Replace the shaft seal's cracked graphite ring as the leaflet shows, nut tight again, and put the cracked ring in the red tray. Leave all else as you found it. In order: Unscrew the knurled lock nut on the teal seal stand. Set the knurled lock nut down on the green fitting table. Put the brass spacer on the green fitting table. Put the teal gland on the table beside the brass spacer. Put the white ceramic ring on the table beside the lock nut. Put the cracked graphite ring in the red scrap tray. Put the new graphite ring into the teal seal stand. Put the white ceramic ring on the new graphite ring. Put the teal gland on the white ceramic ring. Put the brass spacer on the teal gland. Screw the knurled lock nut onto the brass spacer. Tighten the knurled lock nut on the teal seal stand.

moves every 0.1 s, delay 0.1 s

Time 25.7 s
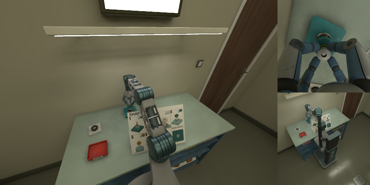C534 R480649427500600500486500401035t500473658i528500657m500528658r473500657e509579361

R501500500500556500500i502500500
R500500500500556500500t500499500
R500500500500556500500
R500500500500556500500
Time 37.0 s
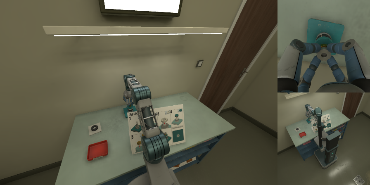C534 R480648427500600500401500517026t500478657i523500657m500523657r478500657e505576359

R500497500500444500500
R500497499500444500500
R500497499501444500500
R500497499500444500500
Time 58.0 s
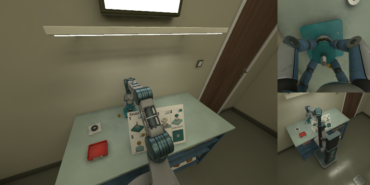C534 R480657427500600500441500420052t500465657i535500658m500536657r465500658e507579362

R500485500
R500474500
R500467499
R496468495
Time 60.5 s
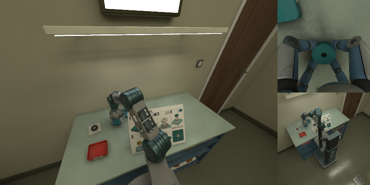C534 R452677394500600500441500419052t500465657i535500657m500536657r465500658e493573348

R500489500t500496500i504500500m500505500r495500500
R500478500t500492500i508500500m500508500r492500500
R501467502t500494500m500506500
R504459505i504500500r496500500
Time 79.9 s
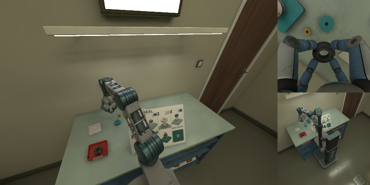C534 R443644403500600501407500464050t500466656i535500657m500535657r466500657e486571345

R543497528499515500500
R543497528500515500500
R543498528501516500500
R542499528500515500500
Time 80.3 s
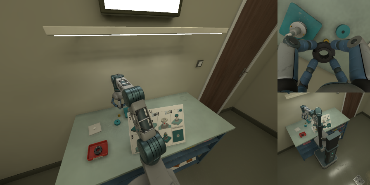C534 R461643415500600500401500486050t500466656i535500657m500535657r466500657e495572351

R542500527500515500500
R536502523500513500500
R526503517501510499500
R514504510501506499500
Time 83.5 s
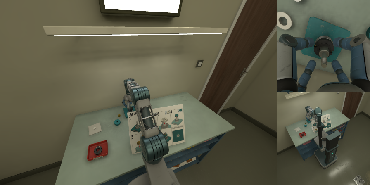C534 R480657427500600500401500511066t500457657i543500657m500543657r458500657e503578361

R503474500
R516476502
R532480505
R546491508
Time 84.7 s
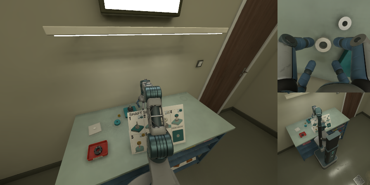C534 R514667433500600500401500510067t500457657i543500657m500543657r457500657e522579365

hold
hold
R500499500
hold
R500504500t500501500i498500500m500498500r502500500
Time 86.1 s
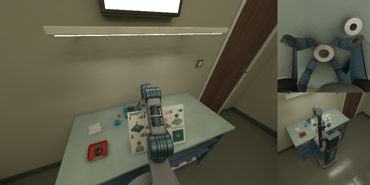C534 R515677433500600500401500511062t500459658i540500658m500541657r460500657e522582368

Rm500495500
Rt500505500i494500500m500495500r505500500
Rt500505500i495500500m500495500r505500500
Rt500505500i495500500m500495500r505500500
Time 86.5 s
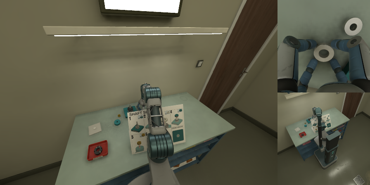C534 R515677433500600500401500511052t500465658i535500658m500536657r464500657e522582368

Rt500505500i495500500m500495500r505500500
Rt500501500i498500500m500499500r501500500
Rt500504498i492500497m500493497r506500497
Rt500508496i487500494m500487495r512500495
Rt500511496i483500493m500484494r516500494
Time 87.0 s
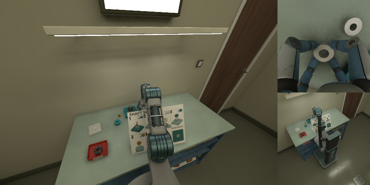C534 R515677433500600500401500511046t500468657i532500658m500533657r467500657e522582368

hold
R500495500i485500494
R500489500
R499475500
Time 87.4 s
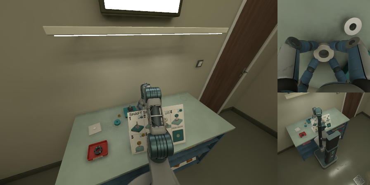C534 R515676433500600500401500511044t500469657i531500657m500532657r468500657e522582368

R496463499
R491455498
R485454497
R477457496
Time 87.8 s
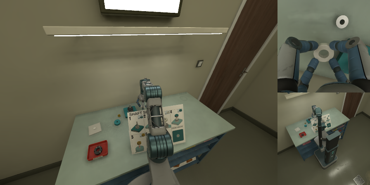C534 R512660433500600500401500511044t500469657i531500657m500532657r468500657e522577364

R469462495
R461470493
R456479493
R454488492
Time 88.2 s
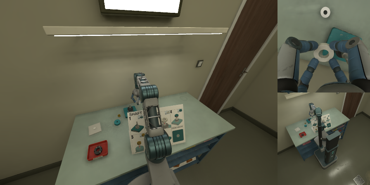C534 R498645430500600500401500510044t500469657i531500657m500532657r468500657e515574360

R456494492
R465500494
R477503496
R489503498
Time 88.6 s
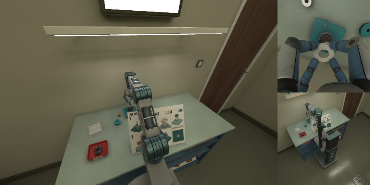C534 R482643427500600500401500510044t500469657i531500657m500532657r468500657e506576359

hold
hold
hold
R501502500
R501506500
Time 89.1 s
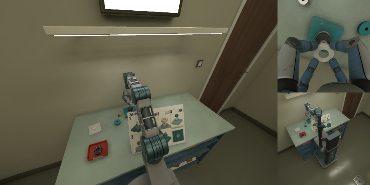C534 R480644427500600500401500510044t500469657i531500657m500532657r468500657e504576359

R501514500
R500522500
R500525500
R500525499
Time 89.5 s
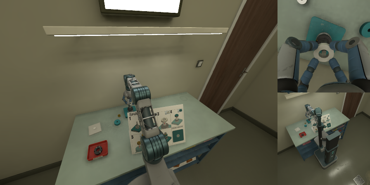C534 R480650427500600500401500511044t500469657i531500657m500532657r468500657e504577360

R500524499
R500521500
R500513500
hold
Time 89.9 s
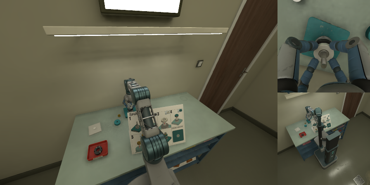C534 R480660427500600500401500510044t500469657i531500657m500532657r468500657e504578361

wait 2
Rt500505498i492500497m500492497r507500497
Rt500501500i499500500m500501500r499500500
R500500500t500498500i502500500m500502500r498500500
R500498500t500496500i504500500m500504500r496500500
R500490500t500489500i511500500m500510500r490500500
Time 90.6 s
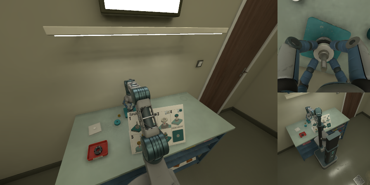C534 R480661427500600500401500511047t500468657i533500657m500534657r466500657e504578361

R500481500t500488500i512500500m500511500r489500500
R500474500t500492500i508500500m500508500r492500500
R498472498m500503500
R490476488
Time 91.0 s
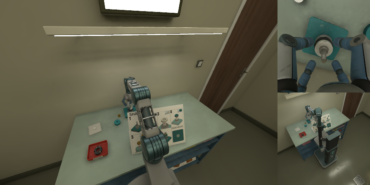C534 R480654427500600500401500511069t500456657i544500658m500544657r456500657e504577360

R480484476
R471493467
R468500463
R468506462
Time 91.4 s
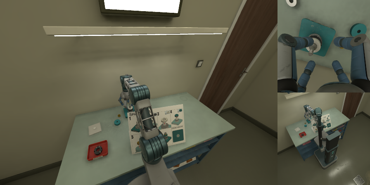C534 R472647418499600500401499510070t500455657i544500657m500545657r455500657e502571353

R468510462
R469517464
R473525468
R479534474
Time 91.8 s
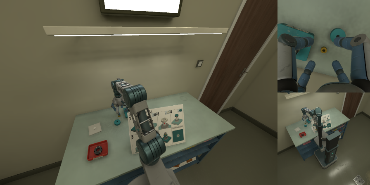C534 R459651402500600500401500511070t500455657i544500657m500545657r455500657e496566343

R485538482
R492533490
R497524496500500500500
R499512499
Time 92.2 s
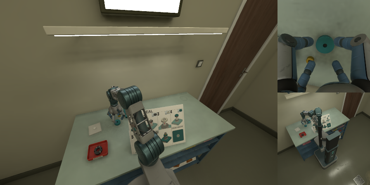C534 R452666394500600500401500511070t500455657i544500657m500545657r455500657e491567343

R500504500
hold
hold
hold
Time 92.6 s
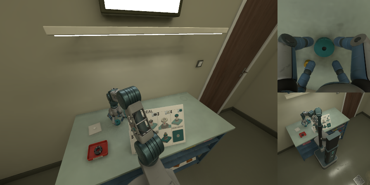C534 R452669394500600500401500511070t500455657i544500657m500545657r455500657e490568343

R500505499
R499512499
R499518500
R500520500
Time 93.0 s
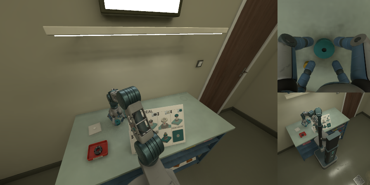C534 R452671394500600500401500511070t500455657i544500657m500545657r455500657e489569344

R500513500
hold
R500500500
hold
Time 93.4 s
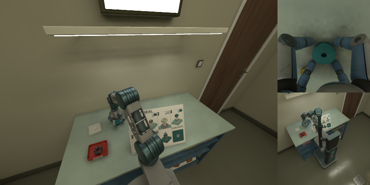C534 R452677393500600500401500511070t500455657i544500657m500545657r455500657e488571346

hold
Rt500505500i495500500m500495500r504500500
hold
Rt500505500i495500500m500495500r504500500
Rt500504500i495500500m500495500r504500500
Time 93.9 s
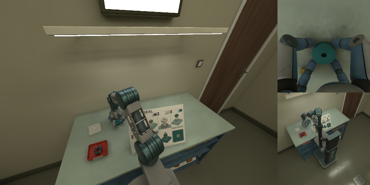C534 R452677393500600500401500511062t500460657i541500657m500541657r458500657e488571346

Rt500504500i495500500m500495500r504500500
Rt500504500i495500500m500495500r504500500
Rt500505500i499500500m500501500r504500500
Rt500499500m500501500r500500501
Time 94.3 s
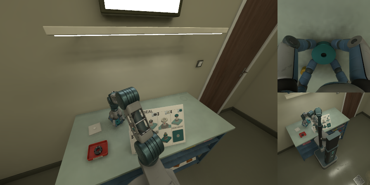C534 R452677393500600500401500511055t500463658i537500658m500537658r462500657e488571346

Rt500504498i492500497m500492497r506500498
Rt500508497i484500495m500483495r513500496
Rt500512496i480500493m500478493r518500494
Rm500480493r518500494
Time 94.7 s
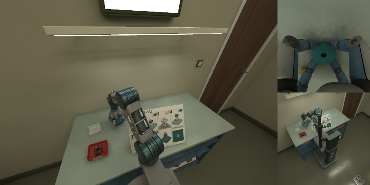C534 R452677393500600500401500511053t500465657i535500657m500536657r464500657e488571346

R500497500
R500492500
R501481501
R502466503
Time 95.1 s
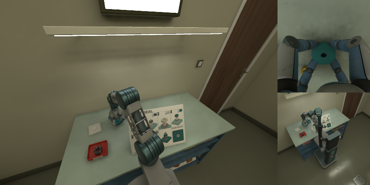C534 R452675393500600500401500511052t500465657i535500657m500536657r464500657e488571345

R506455507
R511450513
R518453521
R525460529
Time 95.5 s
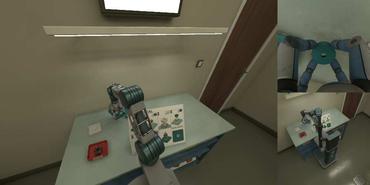C534 R455656398500600501401500510052t500465657i535500657m500536657r464500657e493566342

R530469535
R533478539
R535486541
R535493541
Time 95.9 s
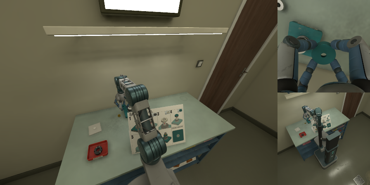C534 R468644413500600500401500511052t500465657i535500657m500536657r464500657e499568347

R531498536
R522503527
R513504516
R505502506
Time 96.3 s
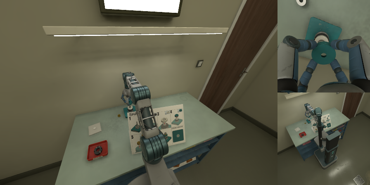C534 R479644426500600500401500511052t500465657i535500657m500536657r464500657e504575358

hold
hold
hold
R500502500
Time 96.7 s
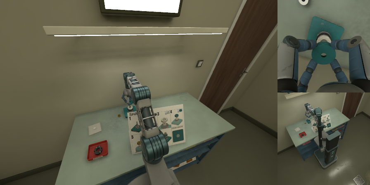C534 R480644427500600500401500511052t500465657i535500657m500536657r464500657e504576359

R500505500
R500512500
R500518500
R500521499
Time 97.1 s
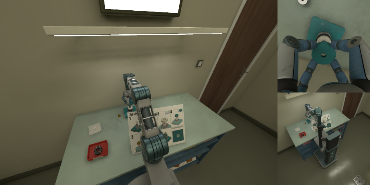C534 R480648427500600500401500511052t500465657i535500657m500536657r464500657e504576359

R500520499
R500519500
R500516500
R501510500
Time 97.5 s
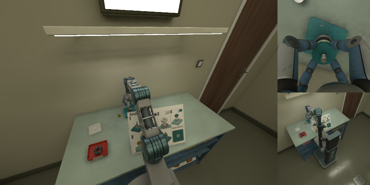C534 R480656427500600500401500511052t500465657i535500657m500536657r464500657e504577360

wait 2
Rt500505498i491500497m500490497r509500497
R500500500t500499500i501500500m500499500r501500500
Rt500498500i502500500m500502500r498500500
R500499500t500496500i504500500m500504500r496500500
R500493500t500493500i507500500m500507500r493500500
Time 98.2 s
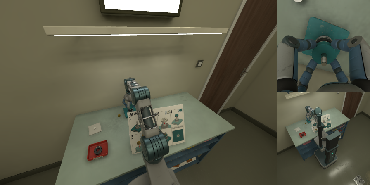C534 R480658427500600500401500511055t500463657i537500657m500537658r463500657e504578360

R500486500i507500500m500507500r493500500
R500481500m500504500r496500500
R497480499i502500500
R486481494t500499501
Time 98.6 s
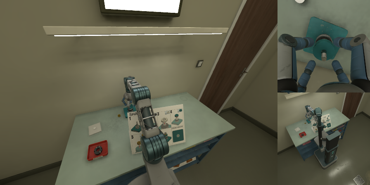C534 R480653427500600500401500511069t500457657i544500657m500544658r456500657e504577360

R472485488
R460495483
R456506481
R458518482
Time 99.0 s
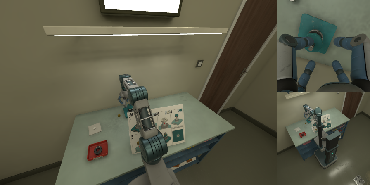C534 R470647423500600500401500511070t500456658i544500657m500544658r456500657e499576357

R463528484
R472537488
R482540493
R491534496
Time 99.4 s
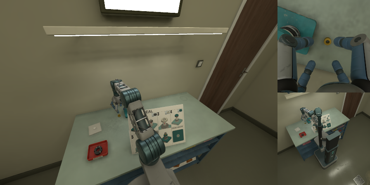C534 R454658416500600500401500511070t500456658i544500657m500544658r456500657e490578355

R496525498
R499512499
R501504500
hold
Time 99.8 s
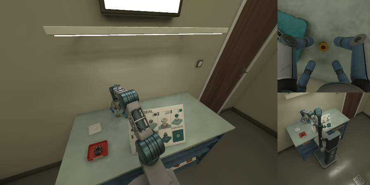C534 R452669415500600500401500511070t500456658i544500657m500544658r456500657e488581356

hold
R500500500
R500504500t500513500i488500500m500488500r511500500
R501511500
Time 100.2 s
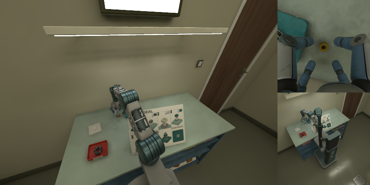C534 R452669415500600500401500511070t500456658i544500657m500544658r456500657e488581356

R501517500t500511500i488500500m500488500r512500500
R500519500i495500500m500494500r505500500
R500515500i499500500m500499500r501500500
R500507500t500505498i494500498m500494498r505500498
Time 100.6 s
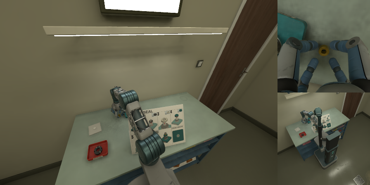C534 R452675415500600500401500511044t500469658i532500657m500532658r468500657e487583358

Rt500501500i498500500m500499500r502500500
hold
Ri501500501
Rt500505500i496500500m500496500r504500500
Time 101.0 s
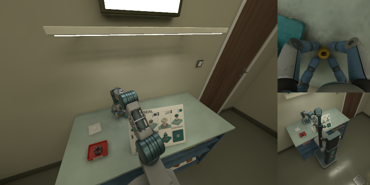C534 R452677415500600500401500511040t500471658i530500657m500530657r470500657e487584358

Rt500506500m500495500r504500500
Rt500506499i495500500m500495500r504500500
Rt500506499i496500500m500495500r504500500
Rt500505500i496500500m500495500r504500500
